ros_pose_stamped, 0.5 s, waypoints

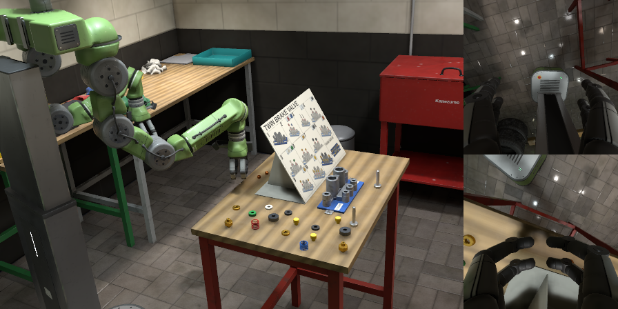R 488 -299 43, -1 0 -100, 78 62 0, 16, tips 19 -16 131, 18 16 131, -18 16 131, -18 -17 130. L 371 116 127, 0 0 -100, 0 -100 0, 126, tips 18 74 147, 18 -74 147, -18 -74 147, -18 74 147. Base. Camera -654 -1503 882, 62 67 -41, 71 -70 -9
right_pose: {position: {x: 0.4884, y: -0.2986, z: 0.0431}, orientation: {x: -0.435, y: -0.900, z: 0.001, w: 0.002}}
right_gripper: {position: 0.0164}
right_thumb: {thumb_x: 0.0185, thumb_y: -0.0165, thumb_z: 0.1309}
right_index: {index_x: 0.0184, index_y: 0.0160, index_z: 0.1306}
right_middle: {middle_x: -0.0184, middle_y: 0.0161, middle_z: 0.1307}
right_ring: {ring_x: -0.0184, ring_y: -0.0166, ring_z: 0.1302}
left_pose: {position: {x: 0.3708, y: 0.1165, z: 0.1273}, orientation: {x: -1.000, y: 0.000, z: 0.001, w: 0.000}}
left_gripper: {position: 0.1261}
left_thumb: {thumb_x: 0.0184, thumb_y: 0.0740, thumb_z: 0.1466}
left_index: {index_x: 0.0184, index_y: -0.0741, index_z: 0.1465}
left_middle: {middle_x: -0.0184, middle_y: -0.0741, middle_z: 0.1465}
left_ring: {ring_x: -0.0184, ring_y: 0.0741, ring_z: 0.1465}
base: {forward: 0.0000, left: 0.0000, turn_left: 0.000}

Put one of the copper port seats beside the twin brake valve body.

right_pose: {position: {x: 0.5672, y: -0.2893, z: 0.0242}, orientation: {x: -0.419, y: -0.908, z: 0.000, w: 0.000}}
right_index: {index_x: 0.0184, index_y: 0.0157, index_z: 0.1309}
right_middle: {middle_x: -0.0184, middle_y: 0.0158, middle_z: 0.1311}
right_ring: {ring_x: -0.0184, ring_y: -0.0167, ring_z: 0.1301}
left_pose: {position: {x: 0.3707, y: 0.1164, z: 0.1274}, orientation: {x: -1.000, y: 0.000, z: 0.000, w: 0.000}}
base: {forward: 0.0000, left: 0.0002, turn_left: 0.000}
